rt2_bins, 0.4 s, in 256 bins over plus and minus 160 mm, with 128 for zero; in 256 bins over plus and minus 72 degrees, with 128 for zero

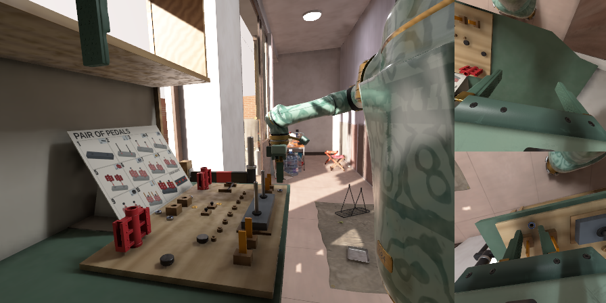R 325 -462 864, 0 0 -100, 3 100 0, 32. L 460 268 1141, 0 0 -100, 0 100 0, 110. Base. Camera 299 397 1078, 24 -96 -13, -97 -24 -5

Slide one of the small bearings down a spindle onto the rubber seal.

0 129 128 124 128 128 128 180 128 128 128 128 128 128 0 128 128 128
